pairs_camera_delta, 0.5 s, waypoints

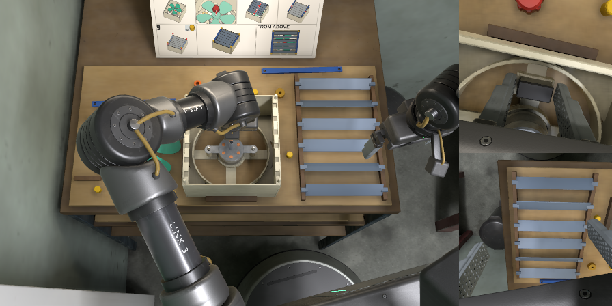R 317 -16 840, -1 31 95, -97 24 -9, 110. L 4 -65 1073, -2 10 99, 100 0 2, 43. Base. Camera 1045, 1 -31 -95

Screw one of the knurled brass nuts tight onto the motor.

L: position x=+13 y=-43 z=-102 rotation rx=-3.6 ry=+0.1 rz=-0.1 | base forward=+0 left=+0 turn_left=+0.0
